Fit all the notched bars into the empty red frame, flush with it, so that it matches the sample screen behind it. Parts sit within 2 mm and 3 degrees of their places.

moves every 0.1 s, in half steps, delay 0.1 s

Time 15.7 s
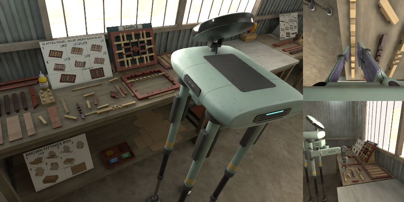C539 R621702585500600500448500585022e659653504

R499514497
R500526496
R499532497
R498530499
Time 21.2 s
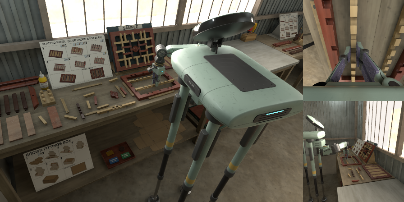C539 R528705552500600500446500584013e618641558

R500508500
R500510500
R500510500
R500510500
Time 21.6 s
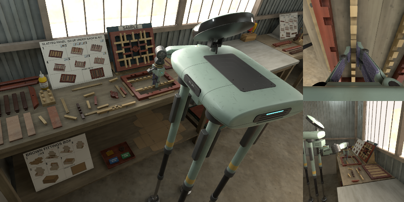C539 R528708552500600500446500584013e618642558

R500508500
R500504500
hold
hold
R500502500500500500510
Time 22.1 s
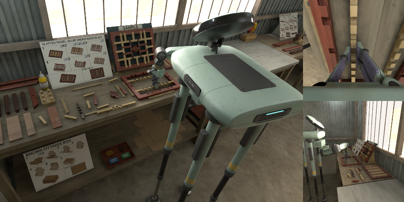C539 R528709552500600500446500584013e618643559

R500502500500500500508
hold
hold
hold
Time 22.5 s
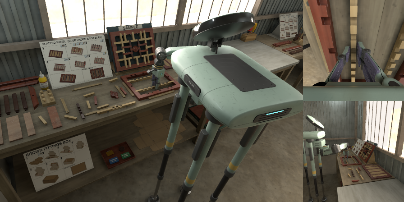C539 R528710552500600500446500584022e618643559

hold
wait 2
R500476500
R497452497
R478446475e474490511
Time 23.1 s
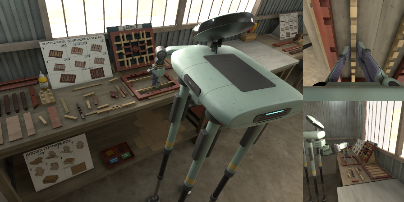C539 R528706552500600500446500584022e618642558

R458450451e446498529
R442466436e424490535
R436480427e407500541
R433490422e396496536
